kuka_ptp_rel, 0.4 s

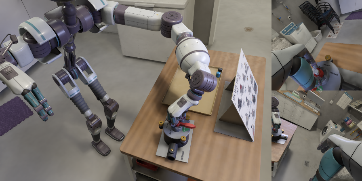R joints 103 94 -42 126 -88 88 -146, 496 -455 1293, 0 0 -100, 100 0 0, 119, tips 21 -14 152, 30 130 154, 6 130 155. L joints 108 22 -91 65 122 -73 -75, 798 -20 948, 0 1 -100, 37 93 0, 15, tips 21 -34 153, 23 -83 155, 8 -55 79. Torso joints 464. Base. Camera 1124 -569 1795, -52 49 -69, 76 64 -12

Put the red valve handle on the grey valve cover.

L: PTP_REL {A1 0.10, A2 0.05, A3 0.07, A4 0.13, A5 -0.01, A6 -0.07, A7 0.15}
L: GRIP(23.5)
L: SET_thumb({thumb_x 0.1, thumb_y 8.8, thumb_z 0.2})
L: SET_index({index_x -1.2, index_y -8.1, index_z -0.3})
L: SET_middle({middle_x 0.0, middle_y 0.5, middle_z 4.6})
